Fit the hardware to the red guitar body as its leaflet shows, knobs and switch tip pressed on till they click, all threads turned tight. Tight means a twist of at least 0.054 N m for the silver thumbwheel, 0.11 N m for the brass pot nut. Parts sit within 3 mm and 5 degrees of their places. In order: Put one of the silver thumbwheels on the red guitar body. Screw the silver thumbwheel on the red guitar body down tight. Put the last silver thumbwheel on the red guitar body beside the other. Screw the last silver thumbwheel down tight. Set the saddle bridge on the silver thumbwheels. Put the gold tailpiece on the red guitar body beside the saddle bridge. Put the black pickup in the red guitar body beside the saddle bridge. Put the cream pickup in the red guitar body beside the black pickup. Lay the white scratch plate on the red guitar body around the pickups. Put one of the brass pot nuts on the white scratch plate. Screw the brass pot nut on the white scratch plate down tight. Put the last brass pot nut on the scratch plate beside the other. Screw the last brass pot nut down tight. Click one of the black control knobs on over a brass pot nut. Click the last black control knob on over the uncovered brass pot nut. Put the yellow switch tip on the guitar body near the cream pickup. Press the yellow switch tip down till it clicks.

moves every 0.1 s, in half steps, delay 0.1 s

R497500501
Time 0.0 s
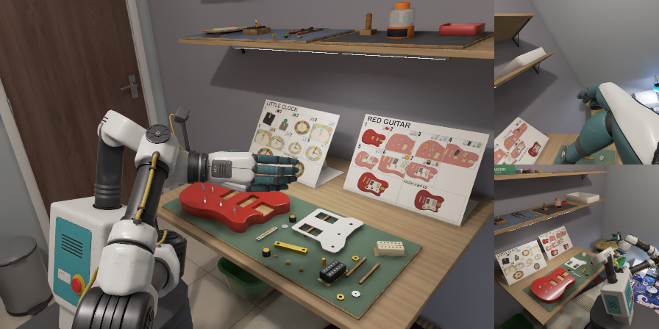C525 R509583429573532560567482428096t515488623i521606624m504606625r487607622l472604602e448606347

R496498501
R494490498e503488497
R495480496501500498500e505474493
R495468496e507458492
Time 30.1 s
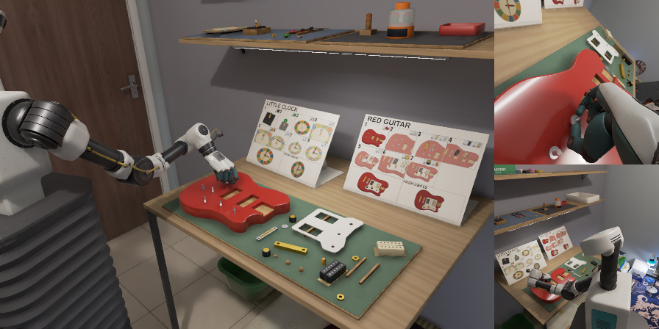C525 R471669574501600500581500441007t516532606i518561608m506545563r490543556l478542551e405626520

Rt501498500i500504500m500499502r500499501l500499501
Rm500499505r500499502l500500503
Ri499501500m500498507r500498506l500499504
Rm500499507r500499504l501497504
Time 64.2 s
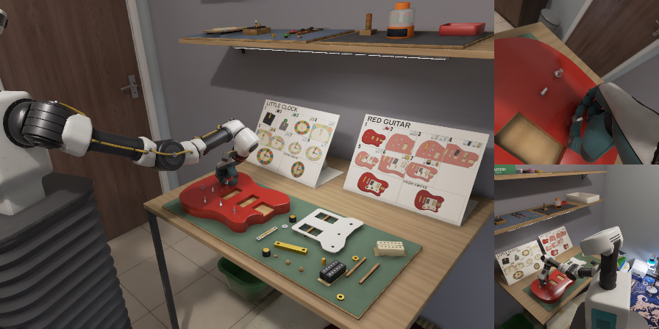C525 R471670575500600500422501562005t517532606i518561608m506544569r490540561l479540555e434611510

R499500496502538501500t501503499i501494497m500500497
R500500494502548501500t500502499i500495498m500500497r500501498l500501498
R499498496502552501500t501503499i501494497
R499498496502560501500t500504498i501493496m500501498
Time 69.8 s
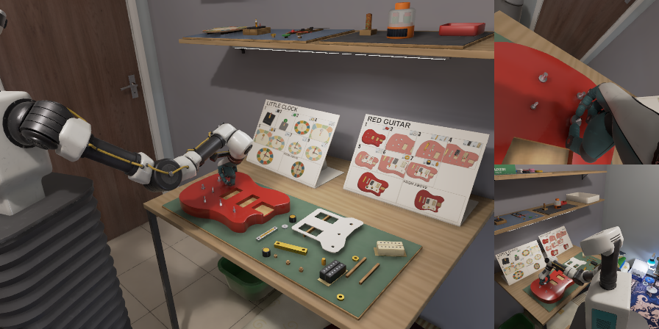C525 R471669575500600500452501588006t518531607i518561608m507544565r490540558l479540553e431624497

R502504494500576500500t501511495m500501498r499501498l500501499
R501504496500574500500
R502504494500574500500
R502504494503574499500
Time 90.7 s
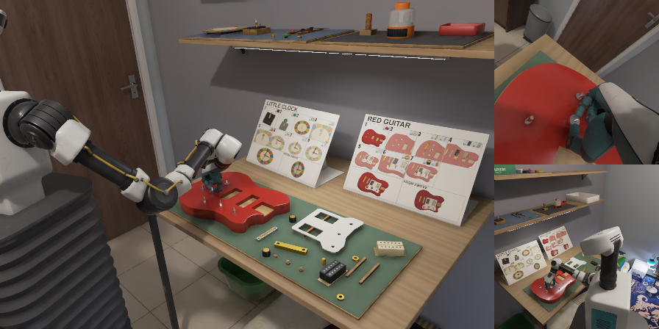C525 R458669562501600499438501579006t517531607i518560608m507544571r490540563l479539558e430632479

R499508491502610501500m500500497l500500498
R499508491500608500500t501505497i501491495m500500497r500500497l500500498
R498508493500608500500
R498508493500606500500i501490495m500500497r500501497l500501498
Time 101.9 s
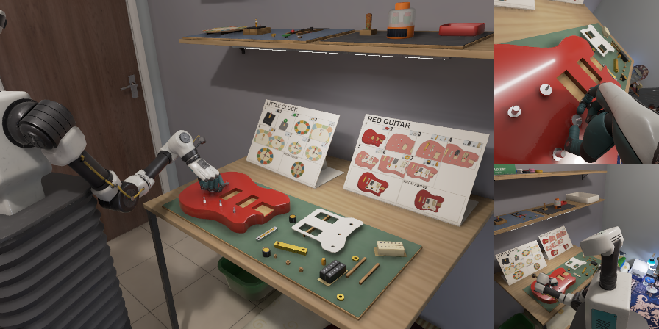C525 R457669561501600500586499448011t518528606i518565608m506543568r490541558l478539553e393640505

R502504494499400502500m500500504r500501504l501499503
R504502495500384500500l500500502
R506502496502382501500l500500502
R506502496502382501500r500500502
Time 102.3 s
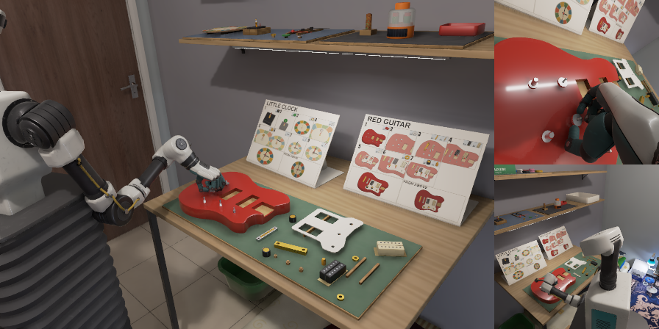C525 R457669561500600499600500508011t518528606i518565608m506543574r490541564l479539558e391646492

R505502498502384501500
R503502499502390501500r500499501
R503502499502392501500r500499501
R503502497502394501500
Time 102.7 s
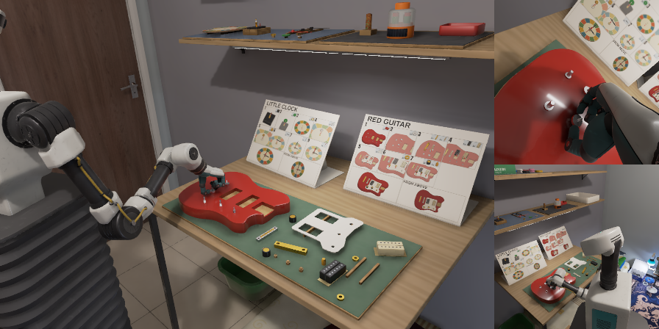C525 R458670561501600499561501579011t518528606i518565608m506543574r490541566l479539559e405646473

R504502495501394503500
R503502497501392503500
R501500498501390503500
R501500498501390503500t500505500i500495500
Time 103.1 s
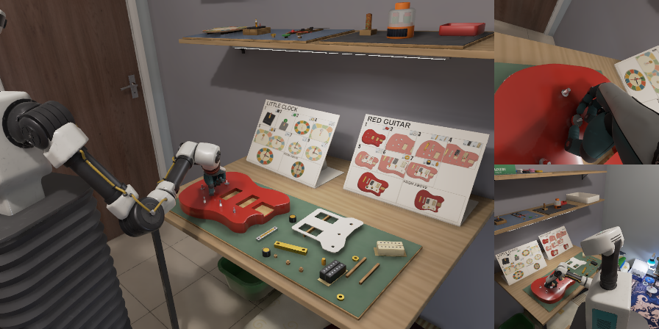C525 R458670561501600499488501599011t518528606i518565608m506543574r490540566l479539559e423637468

R501500498501388503500
R499500497501400503500i500495500
R497498497501442503500t500501500i500499500
Rt500501498i501497498r500500499
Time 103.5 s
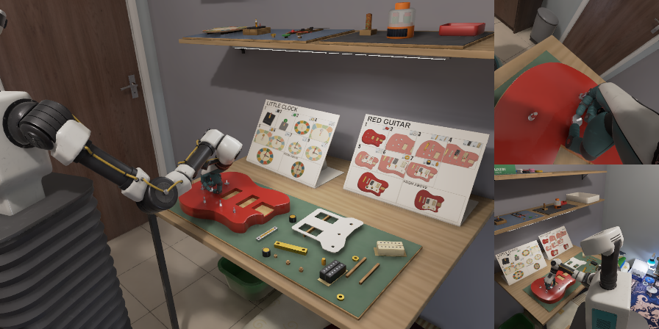C525 R458670561501600500422501562006t518531607i518562608m506543574r490540566l479539559e430630485

R499500496500498500500t500505497i501495497m500500497r500500497l500501498
Rt500507495i501493496l501500497
Rt501507496m500500497r500500497l501501497
Rt501509496i501493498m500500497r500500497l501501498
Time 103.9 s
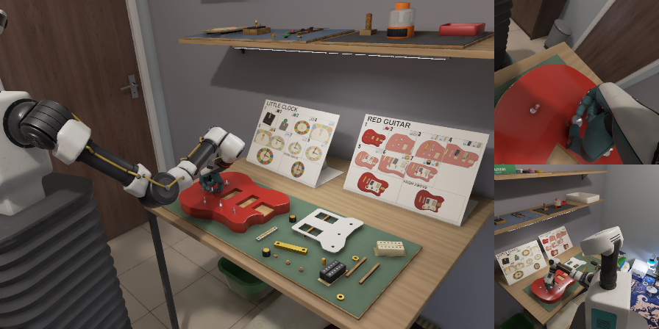C525 R457670561501600500417500555006t517531607i518560607m506543572r490540564l479540557e430629488

Rm500500497r500500497l500500498
Rm500500497r500500497l500500498
R501500496t501509495i501493497m500500497r500500497l500500498
hold
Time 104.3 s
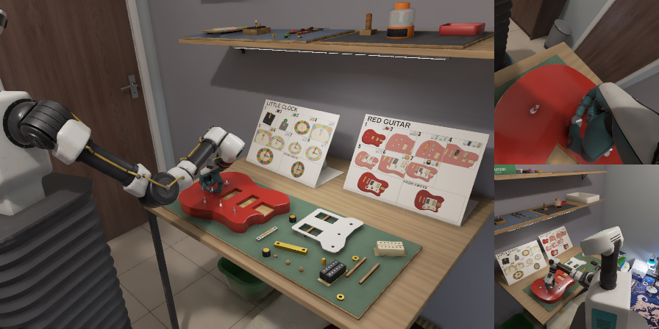C525 R457669561500600500417500555006t517531607i518560608m506543568r490540561l479540555e430629488

Rm500500497r500501497l500501498
hold
hold
R503500497500534500500m500501498r499501499l500501499
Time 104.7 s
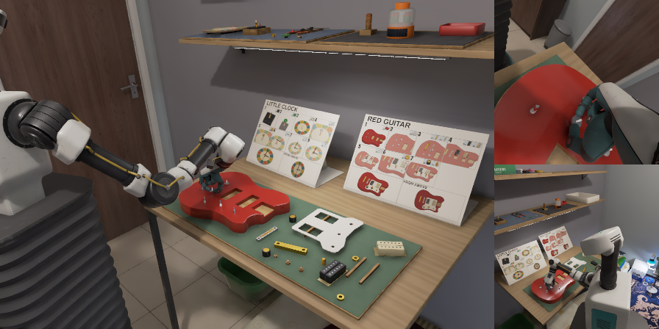C525 R457669561500600500417500556006t518531607i518560608m506544565r490541557l478541552e430629488

R506502496500580500500
R504502495500606500500
R505502493500610500500m500501499r500502499
R504502495502610501500
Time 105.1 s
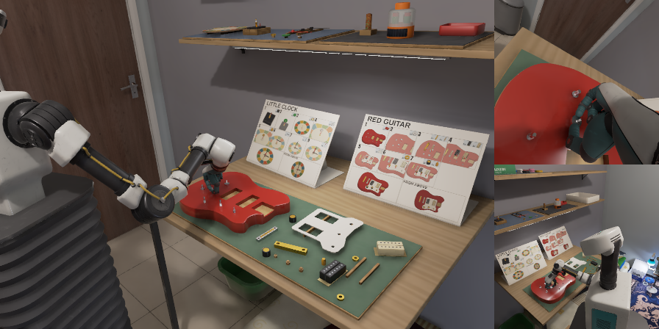C525 R458669561500600499460501592006t518531607i518560608m506545563r490541557l478542551e428633475

R502502494501608498500
R502502494501608498500
R502502494500608500500
R502502494500608500500
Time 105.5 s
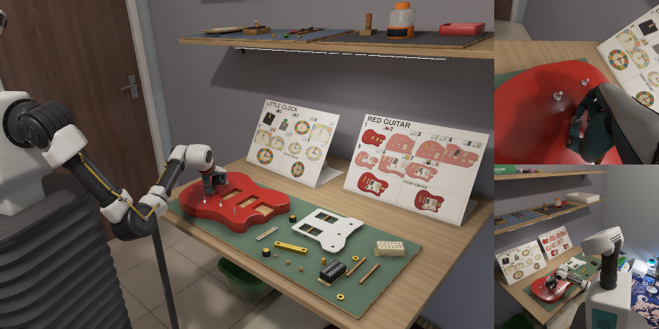C525 R458669561500600500537500593006t518531607i518560608m506545562r490543556l478542551e415642467

R502502494498610499500
R500502494498612499500
R499502496498618499500
R499502496497620501500
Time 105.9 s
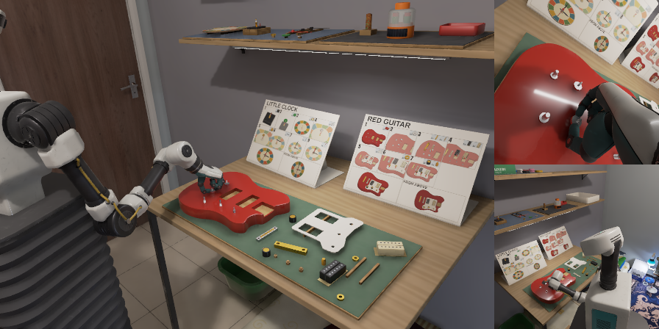C525 R458670561500600501593499538006t518531607i518560608m506545562r490543556l478542551e397648482

R499502497497622501500
R499500497497620501500t500508495i501494498
R499500497498582499500t500503498i500498499
R499500497498536499500t500499500i500501500
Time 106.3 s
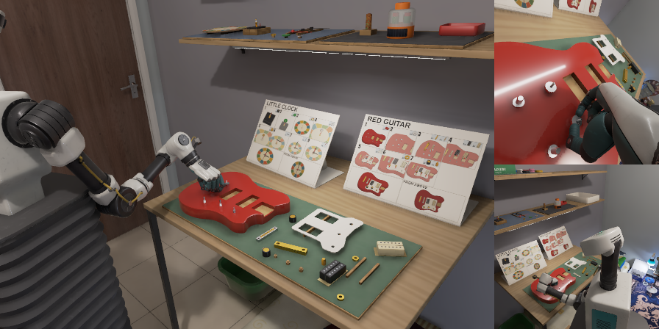C525 R458670560500600501589500455006t517531607i518560608m506545562r490543556l478542551e393642502

Rt501497500i500503500
Rt501495501i500505500
Rt500496500
Rt500499500i499503500m500499505r500499502l500500502
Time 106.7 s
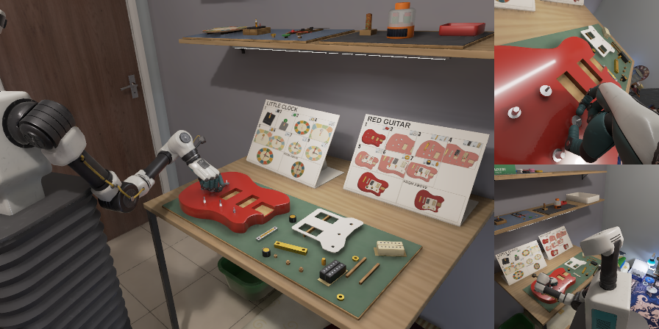C525 R458669561501600500586499449012t518528608i518564608m506545562r490543556l478542551e393640505

Rt500501499m500499506r500498506l500498505
Rt500501499m500500506r500498504l500499503
Rm500500506r500497504l501498505
R501502496500498500500m500500505r500498503
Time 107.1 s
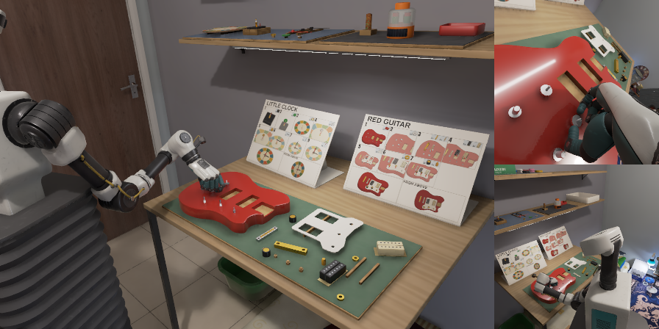C525 R458669561501600500586499449013t518528607i517566608m506545568r490541561l478540555e393640505

R501502496499462502500m500499505r500499503
R501504496501416503500m500500502r500500502l500500502
R504504495502390501500m500500501r500500502
R505502493501382498500m500500501r500500502
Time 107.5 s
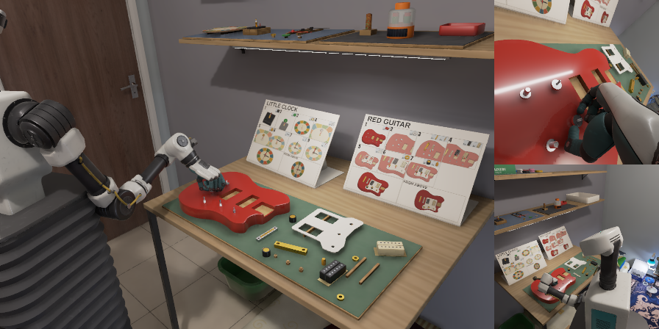C525 R458669561499600500599500486012t518528607i517566608m506544573r490539564l478539559e392643499

R504502495501380498500
R505502498502384501500r500501501
R504502499502388501500
R505502498502392501500
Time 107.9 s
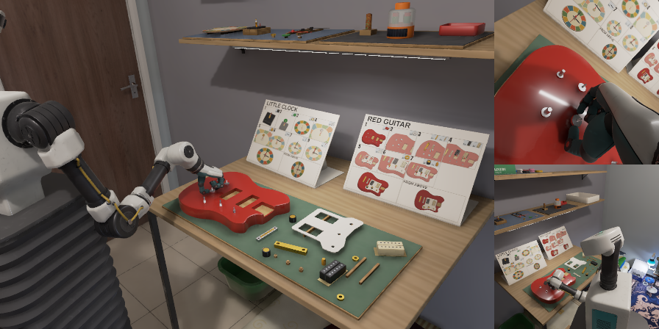C525 R458669561500600499575500566012t518528607i517566608m506544574r490540566l478539559e398648480

R503502497501394503500
R501502496501394503500
R501502496501394503500
R503502499501392503500
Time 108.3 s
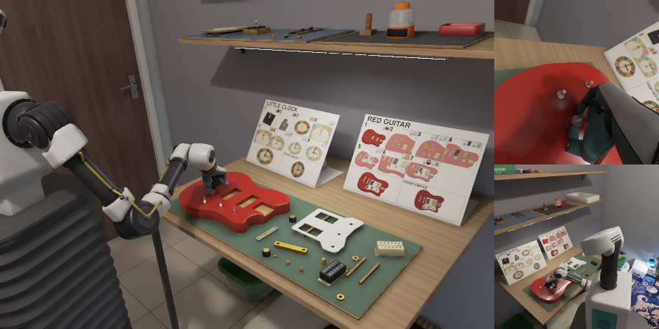C525 R458670561501600499507501600012t518528607i517566608m506544574r490540566l478540559e418641467

R503502499501390503500t500505500i501495500
R501500498501390503500
R499498496501392503500i501495500
R499498497501420503500t500499499i500499499
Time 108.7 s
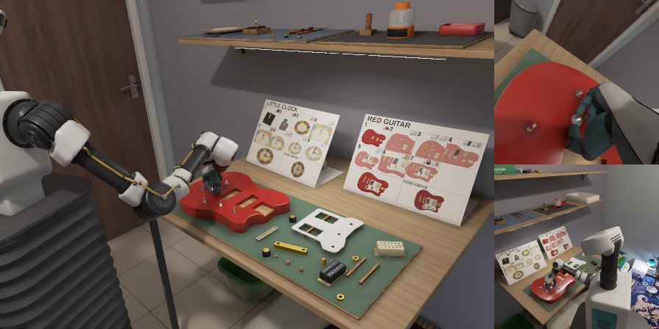C525 R458670561501600499433501575007t518531607i518562608m506544574r490540566l478540559e429632478

R499500497501464503500t500501498i500497498m500500499r500500499
Ri500497498m500500497r500500497l501500498
Rt500503499i501496499
Rt500504499i501496499m500500497r500500497l501500497
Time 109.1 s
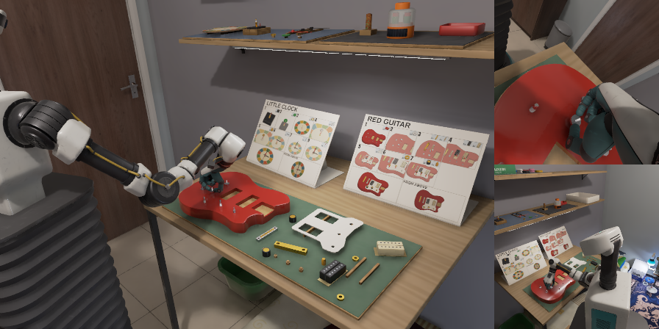C525 R458669561500600500416500555006t518531606i518561607m506544573r490540564l479540558e430629488

R500504494498534499500t500505498i501494498m500500497r500500497
R500506494498578499500t501506497m500500497l500500498
R501506492500604500500t501507497i501493497m500500497r500500497l500500498
R501506492502612501500m500500497l500500498
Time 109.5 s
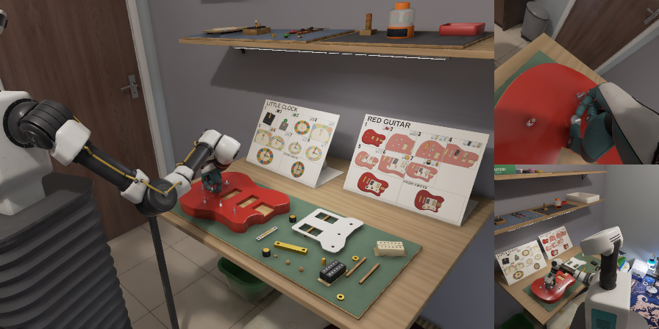C525 R458669561501600499441501581006t517531607i518561608m506544569r490540561l479540555e430631480

R501506492502610501500t501508496i501492496m500500497r500501498l500501498
R500506494500610500500
R500506494501608498500t502508496m500500497r500501498l500501498
R500506494501606498500
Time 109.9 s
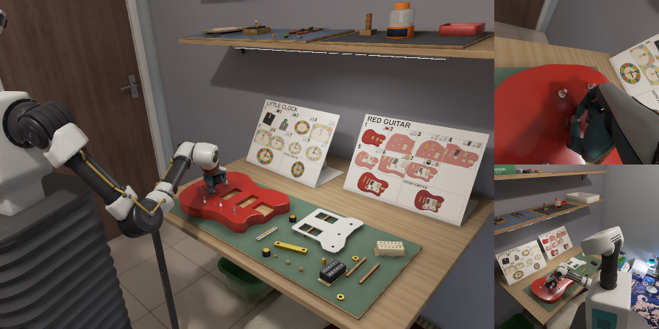C525 R458669561500600499516501599006t517532607i518561608m507544566r490541559l479541553e420639467

R500506494501606498500
R500506494500610500500m500501499r499501499l500501499
R500506494500616500500
R499506496500618500500
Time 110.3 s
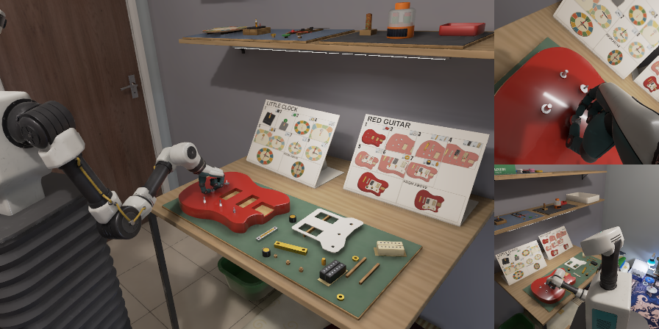C525 R458669560500600500582500558006t518532606i518561608m507544563r490541557l478541552e401647477

R499506496498620499500r500501499l500500499
R499506496498622499500
R499506497499620497500t500507497i501492497
R499504496499586497500t500503499i500496499
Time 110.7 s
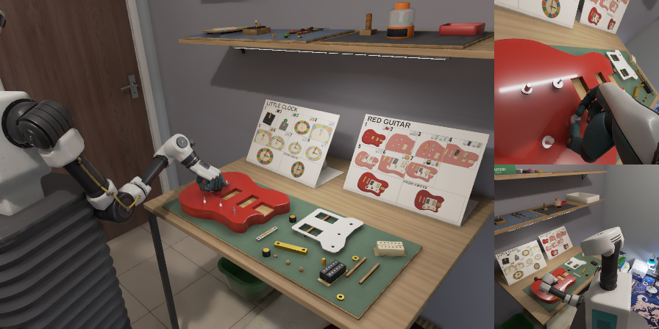C525 R458669560500600500597500475006t518532606i518561608m506545563r490542556l478542551e392644497

R499504496498542499500t500499500i500501500r500499501l500500501
Rt501497500i500503500
Rt500496500i499504500
hold
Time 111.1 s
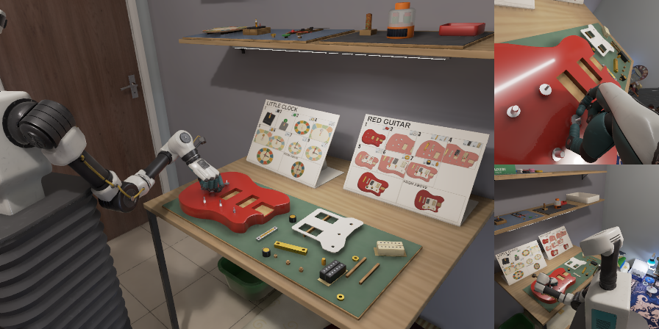C525 R457669560500600499586499448009t518530606i518563608m506545563r490541557l478542552e393640505

Ri500502500m500499505r500500502l501498502
Rm500498507r500499506l501499503
Ri500501500m500498508l501498506
Rm500500506r500500503
